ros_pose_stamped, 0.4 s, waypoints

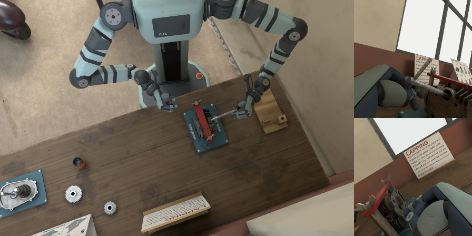R 379 -13 101, 28 94 -17, 96 -29 -1, 0, tips 17 37 67, 15 40 104, 5 37 62, -8 34 55. L 453 207 106, 20 -94 -29, -91 -7 -40, 0, tips 12 -52 97, 18 -35 103, 4 -24 94, -9 -37 46. Base. Camera 834 -46 1335, -31 2 -95, 13 99 -2
right_pose: {position: {x: 0.3788, y: -0.0129, z: 0.1005}, orientation: {x: -0.616, y: -0.454, z: -0.513, w: 0.389}}
right_gripper: {position: 0.0000}
right_thumb: {thumb_x: 0.0174, thumb_y: 0.0372, thumb_z: 0.0673}
right_index: {index_x: 0.0147, index_y: 0.0401, index_z: 0.1042}
right_middle: {middle_x: 0.0051, middle_y: 0.0368, middle_z: 0.0621}
right_ring: {ring_x: -0.0081, ring_y: 0.0341, ring_z: 0.0553}
left_pose: {position: {x: 0.4533, y: 0.2072, z: 0.1057}, orientation: {x: 0.501, y: -0.629, z: 0.531, w: 0.266}}
left_gripper: {position: 0.0000}
left_thumb: {thumb_x: 0.0125, thumb_y: -0.0521, thumb_z: 0.0966}
left_index: {index_x: 0.0183, index_y: -0.0353, index_z: 0.1026}
left_middle: {middle_x: 0.0035, middle_y: -0.0241, middle_z: 0.0944}
left_ring: {ring_x: -0.0086, ring_y: -0.0366, ring_z: 0.0459}
base: {forward: 0.0000, left: 0.0000, turn_left: 0.000}

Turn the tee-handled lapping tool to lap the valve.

right_pose: {position: {x: 0.3778, y: -0.0124, z: 0.1007}, orientation: {x: -0.616, y: -0.453, z: -0.514, w: 0.389}}
right_thumb: {thumb_x: 0.0178, thumb_y: 0.0370, thumb_z: 0.0675}
right_index: {index_x: 0.0149, index_y: 0.0395, index_z: 0.1040}
right_middle: {middle_x: 0.0052, middle_y: 0.0368, middle_z: 0.0620}
right_ring: {ring_x: -0.0081, ring_y: 0.0341, ring_z: 0.0552}
left_pose: {position: {x: 0.4538, y: 0.2015, z: 0.1046}, orientation: {x: 0.498, y: -0.628, z: 0.536, w: 0.266}}
left_thumb: {thumb_x: 0.0186, thumb_y: -0.0711, thumb_z: 0.0817}
left_index: {index_x: 0.0141, index_y: -0.0212, index_z: 0.0940}
left_middle: {middle_x: 0.0033, middle_y: -0.0234, middle_z: 0.0938}
left_ring: {ring_x: -0.0085, ring_y: -0.0363, ring_z: 0.0467}
